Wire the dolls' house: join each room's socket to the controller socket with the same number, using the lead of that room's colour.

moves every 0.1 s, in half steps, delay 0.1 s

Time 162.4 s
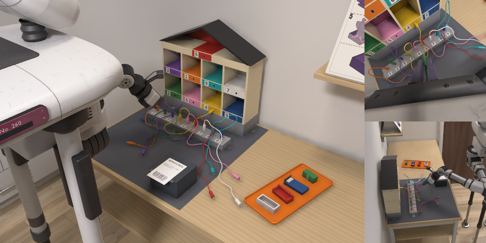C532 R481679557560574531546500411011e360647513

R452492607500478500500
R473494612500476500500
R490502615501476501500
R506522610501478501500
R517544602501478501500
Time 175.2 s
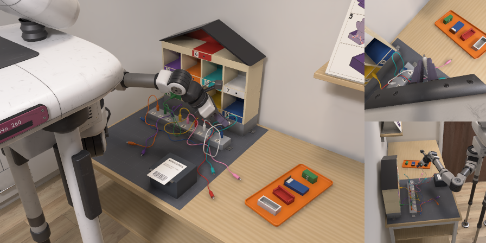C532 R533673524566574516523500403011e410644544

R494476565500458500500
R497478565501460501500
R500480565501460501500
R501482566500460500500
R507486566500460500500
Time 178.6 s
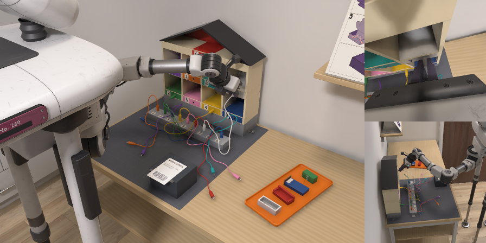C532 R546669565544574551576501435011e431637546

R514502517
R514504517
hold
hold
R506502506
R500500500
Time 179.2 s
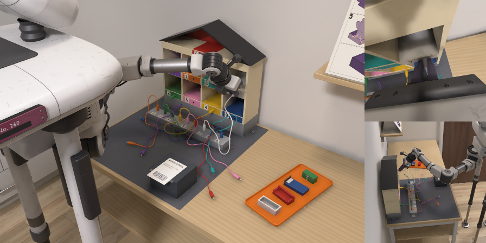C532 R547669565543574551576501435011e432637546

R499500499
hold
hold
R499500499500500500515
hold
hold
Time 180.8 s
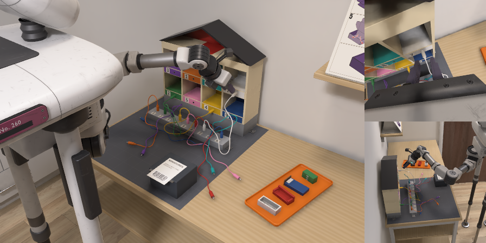C532 R538660555554574541560501420026e419635545

R469486463499540501500
R470494459497540503500
R472500458497540503500
R475504458499540501500
R477510458499540501500
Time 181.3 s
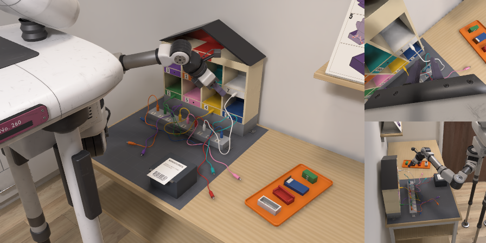C532 R530659545563575519528501404026e407640543

R480516455499540501500
R483520455500540503500
R486522455500540503500
R489524458500538503500
R492528458500538503500
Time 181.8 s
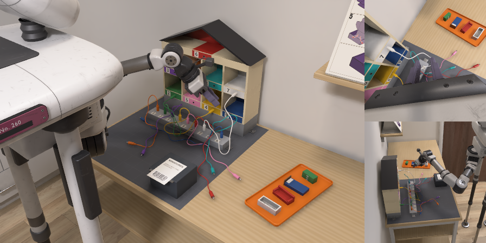C532 R526663535564577498496501400026e403646542

R492530458500540503500
R493530456500540503500
R493530459500540503500
R496532459500540503500
R496532459500540503500
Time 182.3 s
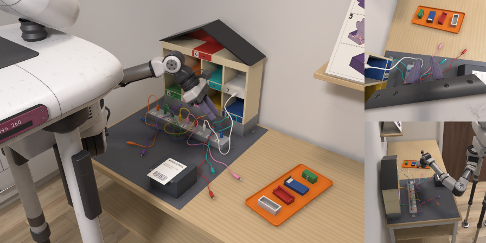C532 R524671523557578474458500409026e405655542

R496532459500540503500
R496530459501540501500
R496532459503538503500
R496532459503538503500
R494530460501540501500
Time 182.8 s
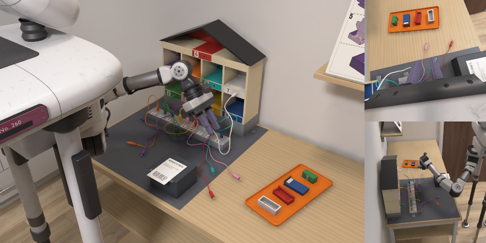C532 R523679513544580459432501427026e410660542

R494532460501540501500
R496532459501540501500
R496532459503538503500
R494532458503538503500
R494530458501540501500
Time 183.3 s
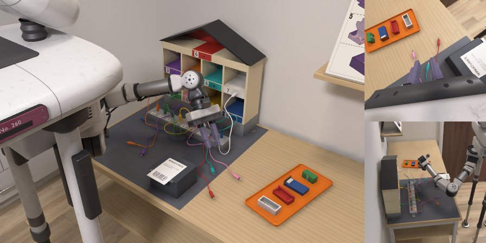C532 R521687503526581448411500455026e418664543

R496530459501540501500
R494532460503540500500
R494532460503538500500
R496532459503538500500
R496532459503540500500
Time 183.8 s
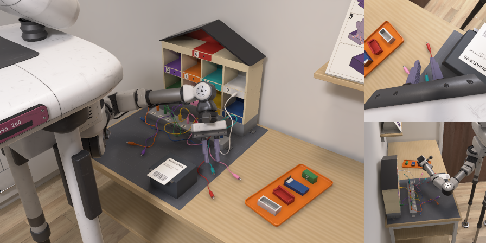C532 R520696491504582444400500493026e430667543

R496532459503540500500
R496524467501530501500
R499512484500516500500
R499502499500504500500
R499500501
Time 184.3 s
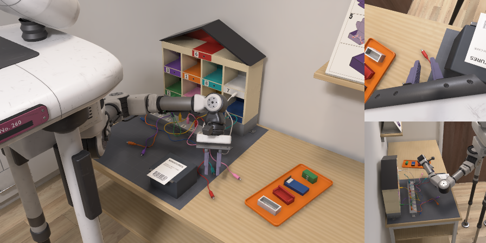C532 R519701485492583445401500515026e438668542

hold
R497514486494500500508
R493540462484498501500
R492556452480498503500
R493552462483498503500
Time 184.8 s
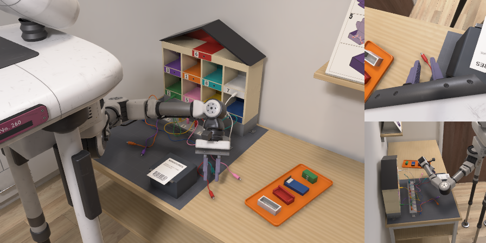C532 R518706480492579439401500514028e437672541

R497540480489498500500
R499530493494498500500
R499530496497500500466
hold
hold
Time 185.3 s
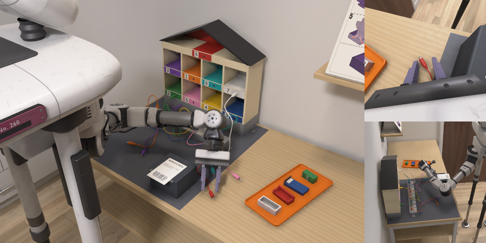C532 R517712477488577437401496513032e437677539

hold
hold
hold
hold
hold
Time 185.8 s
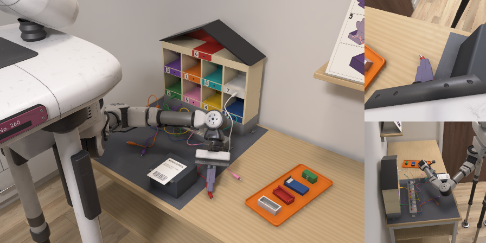C532 R517712477488577437401496513000e437677539

R500502494494504492540
R500486497499508490540e499506499
R504468504504516490540
R510458513508522492540
R517464520513524493527
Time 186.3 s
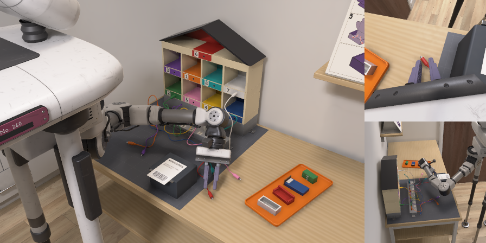C532 R517708478486579440402499522026e439676540

R521474521513522496500
R516484516508516497500
hold
hold
hold
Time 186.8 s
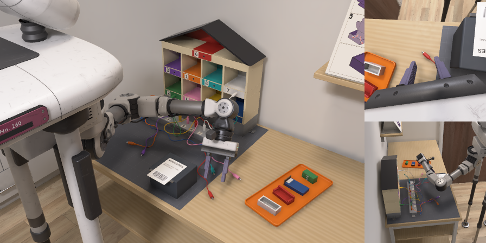C532 R521703481481583448406500535046e447668541

hold
hold
R499502499
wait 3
R494520480490498504500
R489540463480498508500
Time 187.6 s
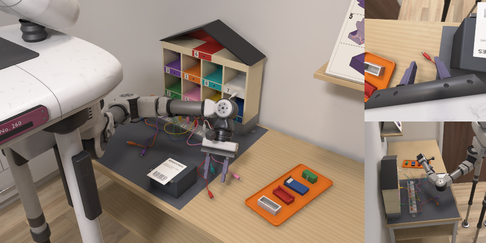C532 R520704481481583448406500535046e447669541

R489548466479498507500
R493540482487500504500
R497530494493500501500
R500520500
R501510501
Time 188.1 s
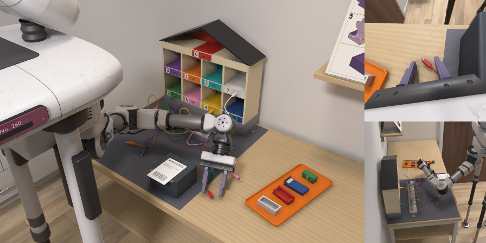C532 R518714475478574437406500534046e445679538

R500504500
hold
R500502500500500500460
R500502500500500500460
R500502500501500499460
R501502499501500499460
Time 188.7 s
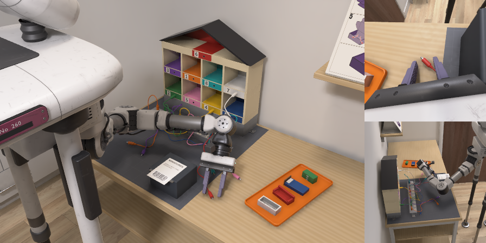C532 R518715475478575437406500534025e445679538

hold
hold
hold
hold
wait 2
R499478499
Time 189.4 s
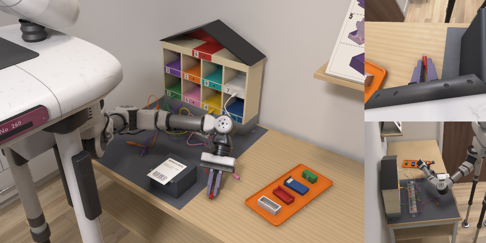C532 R519715475478575437406500534011e445679538

R499454499500496500500
R499436501500484500500
R499432504499470501500
R497432508497462500500
R497434514497458500500
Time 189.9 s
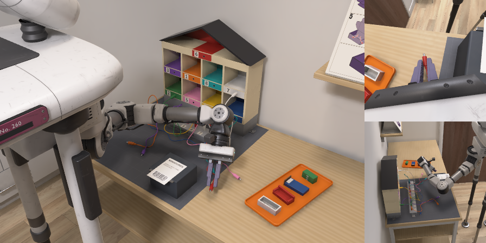C532 R518703475485575435403500523011e442675540

R494436520499458501500
R493438527499460501500
R493442535499460499500
R491446540499460499500
R490452547497460500500
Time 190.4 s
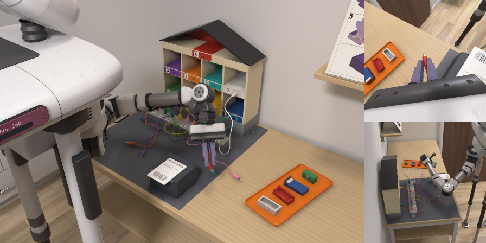C532 R517687481509574433401500487011e427669542

R490458549497460500500
R490462555500460500500
R489466557500460500500
R490468558499460499500
R489470559499460499500
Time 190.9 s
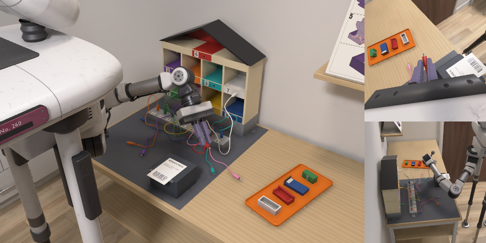C532 R514676494533573440412500452011e411665542

R489470559500460500500
R489470559500460500500
R489470559500460500500
R489470559499460499500
R489470559499460499500
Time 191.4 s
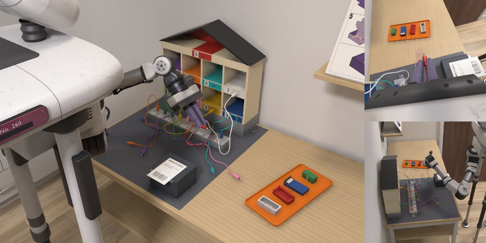C532 R511667511554573457438500422011e395660538

R489470559499460499500
R489470559501460499500
R490470558501460499500
R489470559500460500500
R489470559499460499500
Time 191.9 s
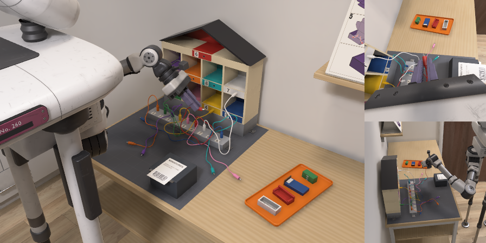C532 R509659526566572479469501405011e386653534

R489470559500460497500
R489470559501460499500
R489470559500460500500
R489470559500458500500
R489470559501458499500
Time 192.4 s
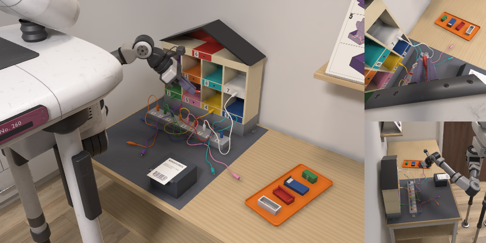C532 R506652540570571501501500400011e381645532

R489468559501460499500
R490470561501460499500
R490472561500460500500
R490474561500460500500
R493474561501460499500
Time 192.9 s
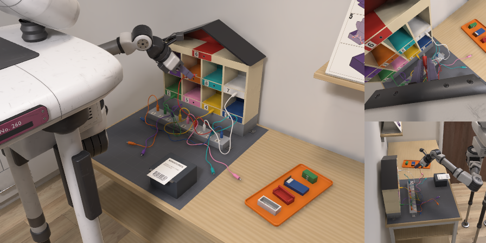C532 R504644558565571529540500409011e381631531

R497478562501460499500
R503480565501458499500
R510488564500458500500
R518498561501462501500
R527508552503476500500
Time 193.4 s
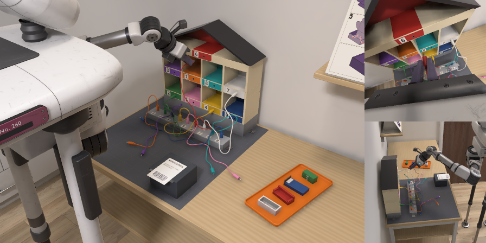C532 R504639572552570549568500427011e386621532

R527512541501488499500
R517510523
R507504507500500500500
hold
hold
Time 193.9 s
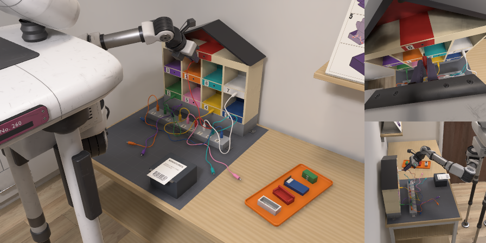C532 R509641581547569555576500435011e394619535

R508504511
R517506523
R520506525
R516502518
R510500513
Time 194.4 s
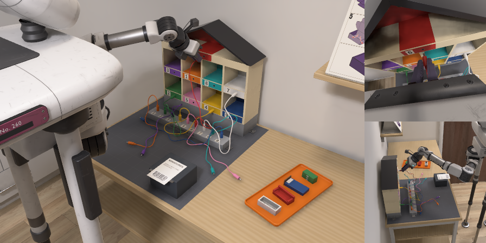C532 R513642585546569555576501435011e397620537

R507500507
R507500507
R507500510
R507500510
R507502510
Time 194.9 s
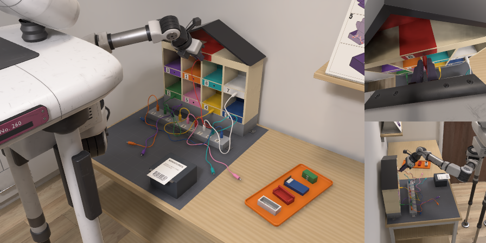C532 R515642587546569555576500435011e400620538

R507502510
hold
R506500506
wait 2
R508500511
R513502516
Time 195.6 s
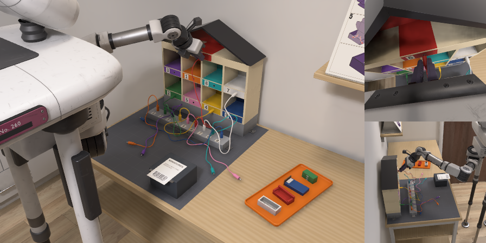C532 R515642588546570554576500435011e401620538

R516502518
R516502521
R514502520
hold
R513502516
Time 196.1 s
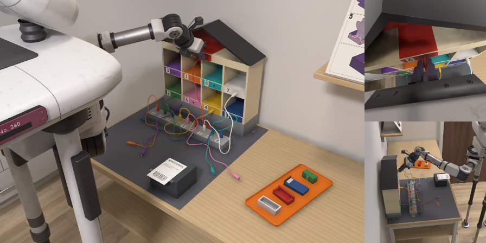C532 R516642589546571554576500435011e403620539

hold
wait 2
R504500507
R499498499
R497498497
hold
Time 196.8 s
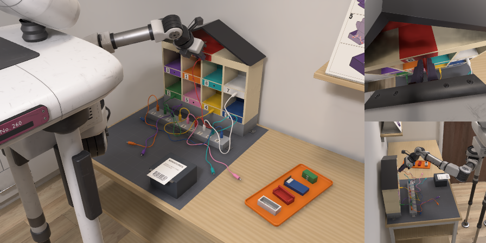C532 R516642589546570555576501435011e402620538

hold
R500498500
R500498500500500500510
R500498500500500500507
hold
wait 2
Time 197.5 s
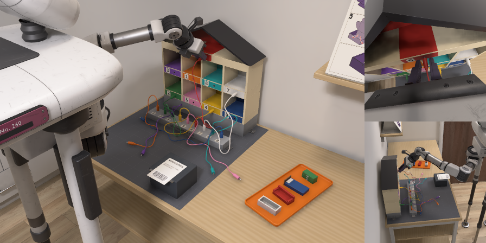C532 R516642589547569555576500435018e402620538

R496500496
R494500492500500500482
hold
hold
hold
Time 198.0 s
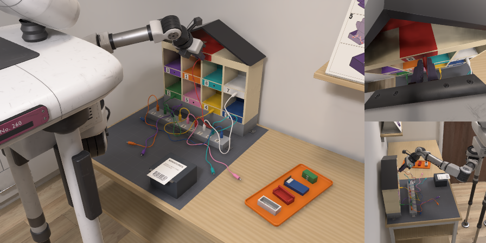C532 R515642588547569555576500435011e401620538

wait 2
R501502501
R507502507
R510504513
R514506517
R514506520
hold
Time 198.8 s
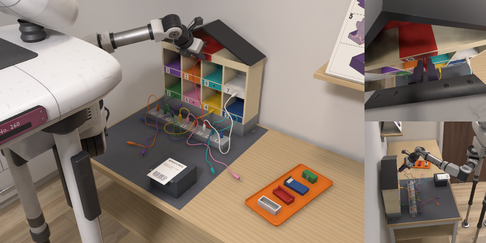C532 R516642589546571554576500435011e403620539

hold
hold
R506502506
R499500499
R497500497
hold
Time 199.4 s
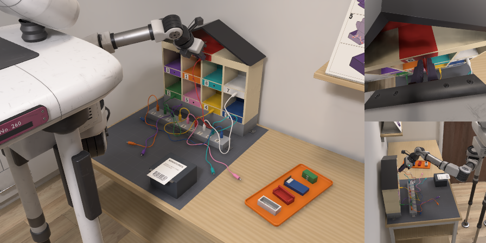C532 R516642589546570555576501435011e402620539

hold
R500498500492500508500
R500496500483500514500
R501496501479500518500
R501496501482500516510
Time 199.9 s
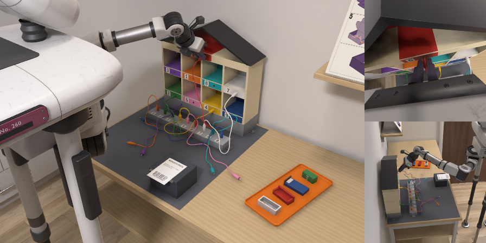C532 R516642589543575551576501435011e405618539

R501498501487500510507
hold
hold
R500500500503500497500
R496502496511500492500
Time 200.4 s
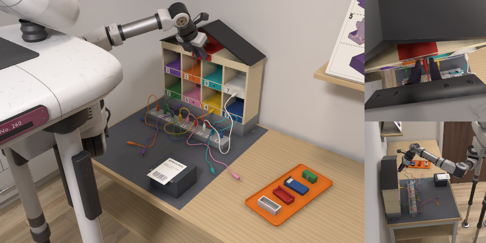C532 R516641589537582543576500435018e410616540

R493502493520500486500
R494502494514500489500
hold
hold
R501500499500500500482
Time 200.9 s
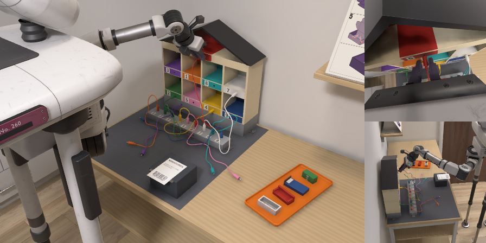C532 R515642588542575550576501435018e404618539

hold
hold
hold
hold
hold
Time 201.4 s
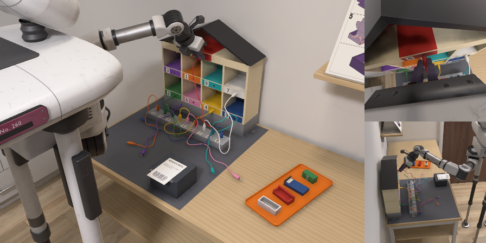C532 R515642588542575550576501435011e404618538

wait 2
R504500507
R508500511
R513502518
R517502523
R517502523
hold
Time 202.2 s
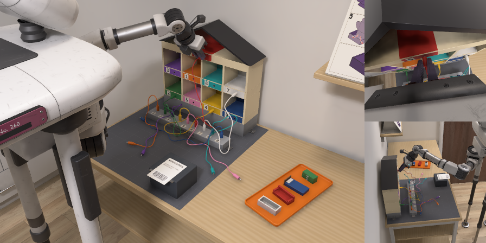C532 R516641589541577549576501435011e406618539

hold
R504502507
R500500500
R499500499
R499500499
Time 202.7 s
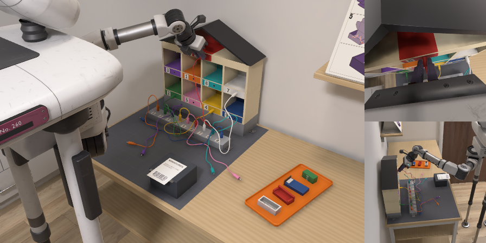C532 R516642589542576550576501435011e406618539

hold
hold
R499500499500500500515
hold
hold
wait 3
